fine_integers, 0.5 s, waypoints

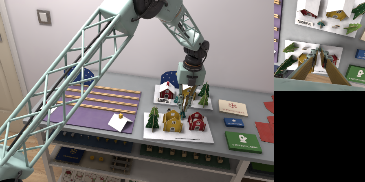R 759 -504 89, 0 0 -100, 14 -99 0, 12. Camera -255 -398 857, 81 12 -57, 18 -98 5
75861,-50371,8892,-31326,-2147,19,1203

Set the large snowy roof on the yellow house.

75530,-49349,13565,-31351,-1873,3,1200
